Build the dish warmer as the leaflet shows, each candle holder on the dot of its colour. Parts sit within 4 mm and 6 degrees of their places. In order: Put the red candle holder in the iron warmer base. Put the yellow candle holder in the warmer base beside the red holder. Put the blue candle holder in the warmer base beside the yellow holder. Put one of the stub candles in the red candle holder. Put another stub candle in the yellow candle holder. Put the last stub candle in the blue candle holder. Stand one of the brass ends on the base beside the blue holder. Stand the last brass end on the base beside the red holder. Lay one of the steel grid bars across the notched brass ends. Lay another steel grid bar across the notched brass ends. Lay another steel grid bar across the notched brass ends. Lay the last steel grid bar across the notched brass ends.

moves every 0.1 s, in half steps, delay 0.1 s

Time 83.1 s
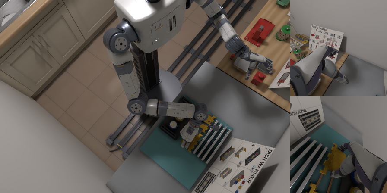C570 R533839302507599493436499423085t515497624i524596625m506597625r490543558l478541552e465787342 L621791375519578441402511483096t515512623i521394624m504394625r487393622l472396602e580793474

hold
R500496500500498500500
R493492500499490495500
R483488502498480487500t502536499m499483499l501501499
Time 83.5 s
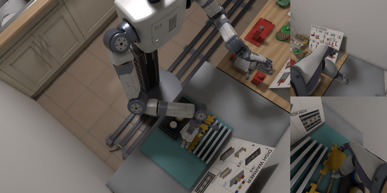C570 R533838302509599493439500421085t515497624i524596625m507597625r490543556l478541551e463787341 L622791375519579441402511483096t515512623i521394624m504394625r487393622l472396602e580793474

R471480502497468482500
R466474503495460476500
R463472504495458476500e384480481
R464472502495456476500e384468481
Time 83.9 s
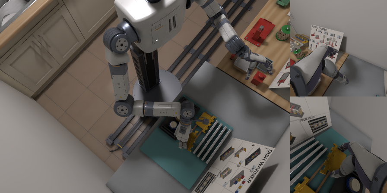C570 R528834302524597494459504409085t515497624i524596625m506597625r490543556l478542551e447787339 L621791375519578441402511483096t515512623i521394624m504394625r487393622l472396602e580793474

R466474503496456475500e385460487
R466474503496456475500e390452490
R466474503496456475500
R467474502497456473500
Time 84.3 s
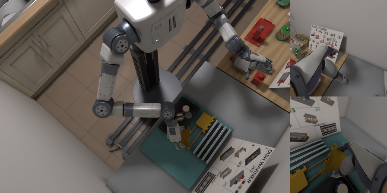C570 R520828303544590503497505400085t515497624i524596625m506597625r490543556l478542551e417776336 L621791375519578441402511483096t515512623i521394624m504394625r487393622l472396602e580793474

R466480503501458470500
R469486505505460468500
R470492508508462466500t503535499
R472498509513466466500
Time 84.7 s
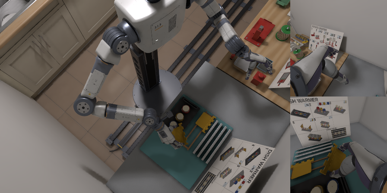C570 R514824306560577521529504404085t515497624i524596625m506597625r490543556l478542551e401762336 L621791375519578441402511483096t515512623i521394624m504394625r487393622l472396602e580793474

R475506511517468463500
R480508511520472461500
R478510510522474462500e519458460
R479512509521474464500e529480466
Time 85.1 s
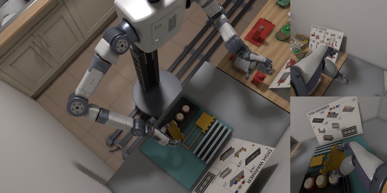C570 R510825309571554545551506414085t515497624i524596625m506597625r490543556l478542551e400752330 L621791375519578441402511483096t515512623i521394624m504394625r487393622l472396602e580793474

R480514514523472465500e536508477
R482514520524470463500
R484518521524470463500
R486526517522474466500
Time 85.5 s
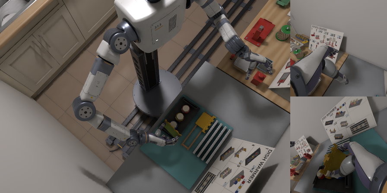C570 R505828314569525568569503428085t515497624i524596625m506597625r490543556l478542551e409758326 L621791375519579441402511483096t515512623i521394624m504394625r487393622l472396602e580793474

R490538513515482478500
R496544507507490488500
R500530504
hold
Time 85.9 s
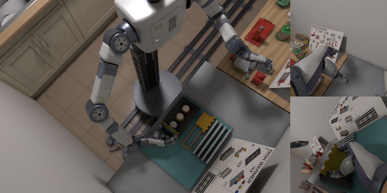C570 R504836316565512575576500435085t515497624i524596625m506597625r490543556l478542551e419768328 L621791375519579441402511483096t515512623i521394624m504394625r487393622l472396602e580793474

R500498500
hold
hold
hold
R498502499
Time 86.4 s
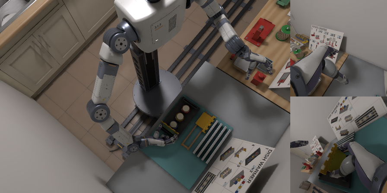C570 R504836316565512575575500434085t515497624i524596625m506597625r490543556l478542551e419768328 L621791375519579441402511483096t515512623i521394624m504394625r487393622l472396602e580793474

R496506500502502501500
R496508500
R497510501
R500510500
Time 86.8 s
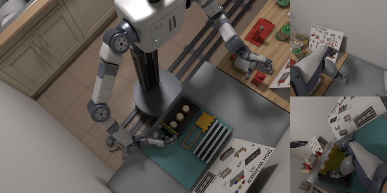C570 R503837315566512574575500434085t515497624i524596625m506597625r490543556l478542551e420769329 L621791375519578441402511483096t515512623i521394624m504394625r487393622l472396602e580793474

R500510500
R498508499
R498508499
R498510499
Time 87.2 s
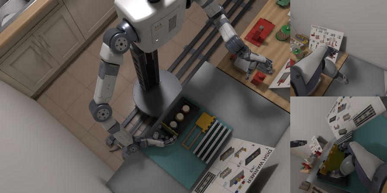C570 R503840315566512574575501434085t515497624i524596625m506597625r490543556l478542551e421771329 L621791375519579441402511483096t515512623i521394624m504394625r487393622l472396602e580793474

R500510500
hold
R500500500
Rt504535499i499481501
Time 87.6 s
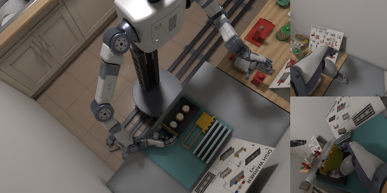C570 R503841315566512574575501434085t515497624i524596625m506597625r490543556l478542551e422772330 L621791375519579441402511483096t515512623i521394624m504394625r487393622l472396602e580793474

hold
Rt503526501i499485501m500487500
Rt500509501i500495501m500496500
Rt499499500i500501500m500501500
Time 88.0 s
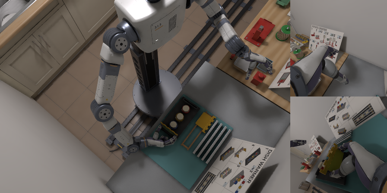C570 R503841315566512574575501434086t515496624i523596625m506597625r490543556l478542551e422772330 L621791375519578441402511483096t515512623i521394624m504394625r487393622l472396602e580793474

Rt500497500i500503500m500503500
R500500500t501496500m500505500
Rt501495499i500504500m500507500r500498503l500498504
Ri500502501m501505500r500499503l500499503
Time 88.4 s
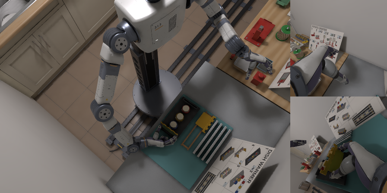C570 R503841315566512574575500434096t515491624i523600625m506602625r490543557l478542551e422772330 L621791375519578441402511483096t515512623i521394624m504394625r487393622l472396602e580793474

Rt500498500i500502500r500498507l501498506
Ri500502500r500500504l500499503
Rr500500504l500500503
R497498498r500500502l500500502
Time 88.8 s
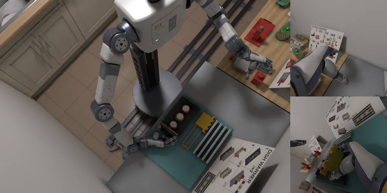C570 R503841315566512574575501434096t515489623i523604625m507605625r490541563l478540557e422772330 L621791375519578441402511483096t515512623i521394624m504394625r487393622l472396602e580793474

R484492484r500500502
R474480469
R478448474r500499501l501500501
R490416485r500499501
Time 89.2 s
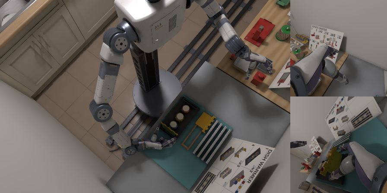C570 R499835311566512574575501434096t515489623i523604625m507605625r490541565l478540558e419767328 L621791375519579441402511483096t515512623i521394624m504394625r487393622l472396602e580793474

R512410491497506501500
R533420491492516502500r500500501l500499501
R551446483489528507500
R560472477488540516500
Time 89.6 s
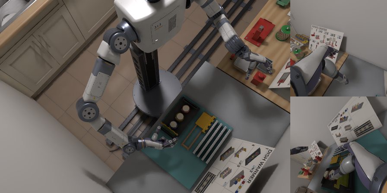C570 R505819307574518565566499425096t515489623i523604625m507605625r490540566l479539559e407756326 L621791375519578441402511483096t515512623i521394624m504394625r487393622l472396602e580793474

R551488479490544522500
R532494484493542524500
R515496495495530520500e473506523
R505498503498518515500e481510521
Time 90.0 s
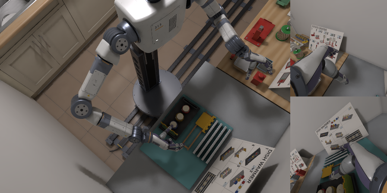C570 R514817303585534541543503410096t515489623i523604625m507605625r490540566l478539560e401756331 L621791375519578441402511483096t515512623i521394624m504394625r487393622l472396602e580793474

R508498502498514511500
R510498503498514511500
R514496508498512511500
R508494507497512510500
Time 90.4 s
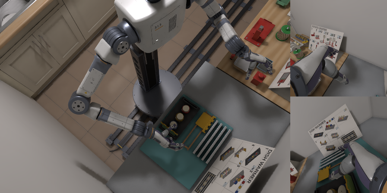C570 R516817304585541532533505406096t515489623i523604625m507605625r490540566l478539560e398764340 L621791375519578441402511483096t515512623i521394624m504394625r487393622l472396602e580793474

R503490506496516511500e504602613
R496488507496520514500e519604627
R495486504495524516500e532588616
R497482505493528517500
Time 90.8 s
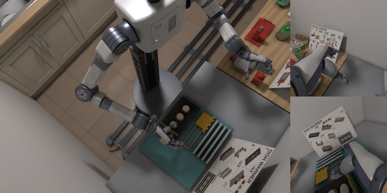C570 R516815306584551520519506402096t515489623i523604625m507605625r490540566l478539560e401784364 L621791375519578441402511483096t515512623i521394624m504394625r487393622l472396602e580793474

R493472508491534520500
R482462511494542522500
R471458511497546521500
R466462511499544518500
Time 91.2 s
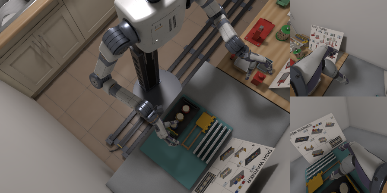C570 R511808307577564493489502401096t515489623i523604625m507605625r490540566l478539560e416798388 L621791375519578441402511483096t515512623i521394624m504394625r487393622l472396602e580793474

R469472510503536515500e553522549
R478480506503526511500e527510518
R492490502e509504501
R500496500500502500500e502500497
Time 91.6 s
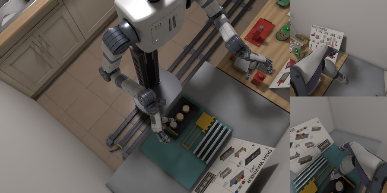C570 R505805308568570479469502405096t515489623i523604625m507605625r490540566l478539560e423800395 L621791375519578441402511483096t515512623i521394624m504394625r487393622l472396602e580793474

Re500500496
R503498499500500500500
hold
R502500501
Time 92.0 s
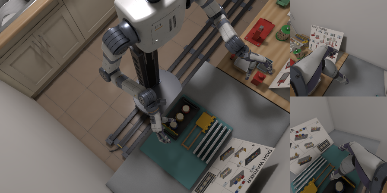C570 R505804308568570479469502405096t515489623i523604625m507605625r490540566l478539560e423801394 L621791375519578441402511483096t515512623i521394624m504394625r487393622l472396602e580793474

hold
Lr500504501
Li501500500m501500500r500524499l501512505
Li502500500m502500500r501558481l505543504
Li502500500r502559455l507563480
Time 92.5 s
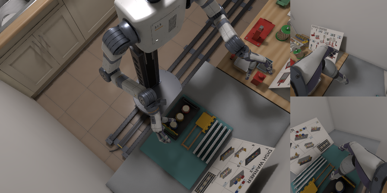C570 R505804308568570479469502405096t515489623i523604625m507605625r490540566l478539560e423800395 L621791375519578441402511483096t515512623i522395624m504394625r487410622l473403606e580793474

Lr502538451l505550456
Ll503522458
Lr501501489
hold
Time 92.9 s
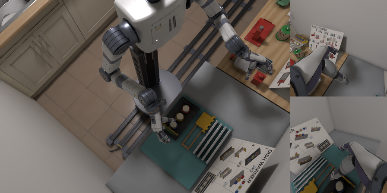C570 R505804308568570479469502405096t515489623i523604625m507605625r490540566l478539560e423800395 L621791375519578441402511483096t515512623i523394624m506394625r489460572l478462566e580793474

Lr501500498l501500498 B500499501
Lr500500498l500500498 B502493505
Lr500500498l500500498 B504483510
Lr500500498 B506473516
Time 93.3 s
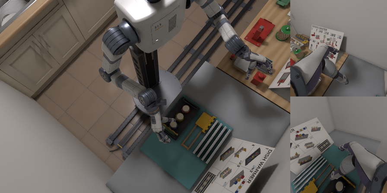C570 R506804307568570480470502405096t515489623i523604625m507605625r490540566l478539560e421800391 L621791376520578441402511482096t515512623i523394624m506394625r490460569l479462562e577793473

Lr500500498l500500499 B508464521
Lr500500498 B509455525
Ll500499499 B510447530
B510441534
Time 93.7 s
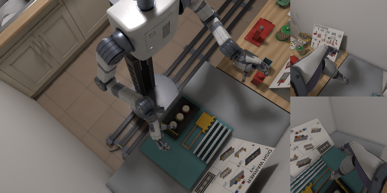C570 R503804295570570485476502403096t515489623i523604625m507605625r490540566l478539560e413801372 L613791371524578443404511475096t515512623i523394624m506394625r490460567l479462561e561793465

B509437536
B507435536
B505434537
B504435537
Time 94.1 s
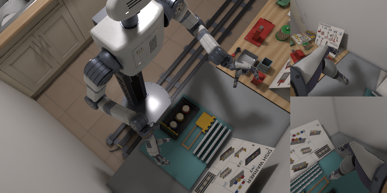C570 R499804277571570493487502401096t515489623i523604625m507605625r490540566l478539560e400801344 L600791365530578446407511465096t515512623i523394624m506394625r490460567l479461560e537793453

B502438535
B500444532
R501500501 B499451528
B497458524
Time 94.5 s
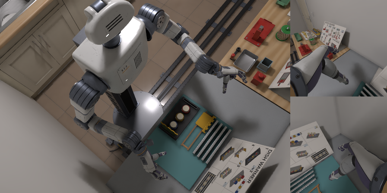C570 R494804262571570500498502400096t515489623i523604625m507605625r490540566l478539560e390801319 L586791360536578449411511455096t515512623i523394624m506394625r490460567l479461560e515793442

B497466519
B498476514
B499487508
hold
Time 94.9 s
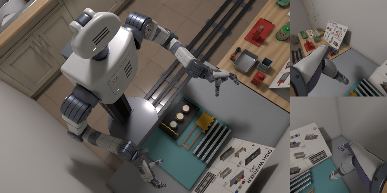C570 R492804255571570504503502400096t515489623i523604625m507605625r490540566l478539560e385800310 L578791358538578451414511451096t515512623i523394624m506394625r490460567l479461560e506793437

hold
hold
hold
hold
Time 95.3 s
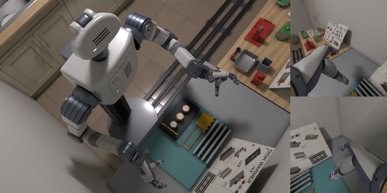C570 R493804256571570504503502400096t515489623i523604625m507605625r490540566l478539560e385801309 L579791359538578451414511450096t515512623i523394624m506394625r490460567l479461560e505793437

hold
hold
hold
hold
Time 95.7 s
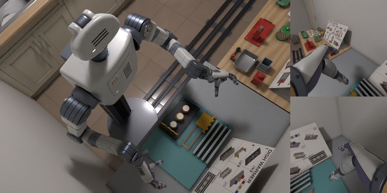C570 R492804255571570504503502400096t515489623i523604625m507605625r490540566l478539560e385800309 L578791358538579451414511450096t515512623i523394624m506394625r490460567l479461560e505793437

hold
L494522490503500510500
L489546478506498523500
L480568464511496532500
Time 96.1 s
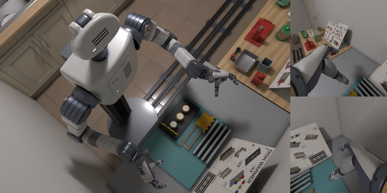C570 R492804255571570504503502400096t515489623i523604625m507605625r490540566l478539560e385800309 L578793358536580452414509450096t515512623i523394624m506394625r490460567l479461560e505793436

L473582455514492535500e506516430
L464584444517484530500e500518419
L456580438518478521500
L449572433519474513500
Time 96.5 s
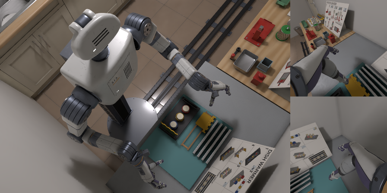C570 R493804255571570504503502400096t515489623i523604625m507605625r490540566l478539560e385801309 L570812347518592464419493442096t515512623i523394624m506394625r490460567l479461560e505798416

L446568433521470506500
L450570437524472506500
L458576444526476512500e487492404
L478570464524486516500
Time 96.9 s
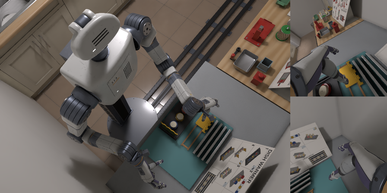C570 R492804255571570504503502400096t515489623i523604625m507605625r490540566l478539560e385800309 L559829334517597484433499426096t515512623i523394624m506394625r490460567l479461560e500799394

L494556484520494517500
L500534497510498512500
hold
L498500501
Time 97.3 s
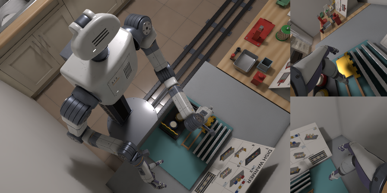C570 R493804255571570504503502400096t515489623i523604625m507605625r490540566l478539560e385800309 L557839330508600496436502423096t515512623i523394624m506394625r490460567l479461560e501797387

hold
L500500500
hold
hold
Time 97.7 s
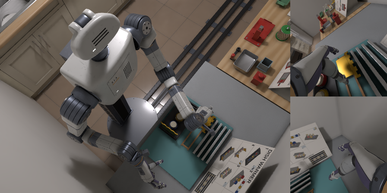C570 R492804255571570504503502400096t515489623i523604625m507605625r490540566l478539560e385800309 L557838331508600496436502423096t515512623i523394624m506394625r490460567l479461560e500797388

hold
L502514499505500506500
L502530496510500512500
L502536496512502514500
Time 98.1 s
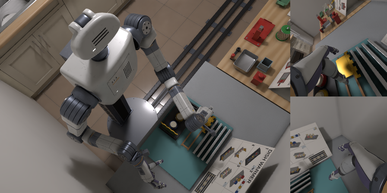C570 R492804255571570504503502400096t515489623i523604625m507605625r490540566l478539560e385800309 L557842330503600500436502423096t515512623i523394624m506394625r490460567l479461560e501796385

L503534497512502514500e520486483
L504528502e523488494
L505522506e515494503
L502518506498500501500e507500505
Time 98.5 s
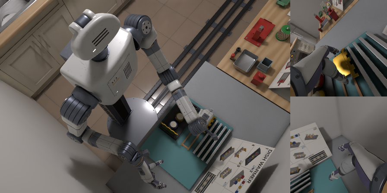C570 R493804255571570504503502400096t515489623i523604625m507605625r490540566l478539560e385800309 L557848331497600505436502424096t515512623i523394624m506394625r490460567l479461560e504794383

L503512503
hold
L500502500
hold
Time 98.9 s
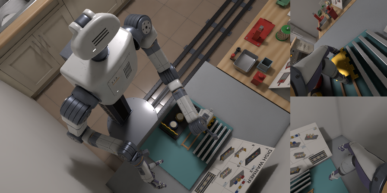C570 R492804255571570504503502400096t515489623i523604625m507605625r490540566l478539560e385800309 L557850331496600504436501423096t515512623i523394624m506394625r490460567l479461560e505794384

hold
Lt500495501i500507501m500505500
Li500508501
Lt500501500i501507501m500505500
Li501501501m500505500
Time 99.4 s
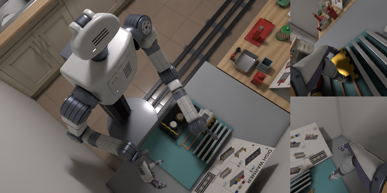C570 R492804255571570504503502400096t515489623i523604625m507605625r490540566l478539560e385800309 L557850331497600504436501423096t515509624i523399625m506398625r490460567l479461560e505794384

Lm500505500
Li500499500m500505500
Lt500492502i499501500m500501500
Lt500487503i499504500m500503500r500499498l500500498
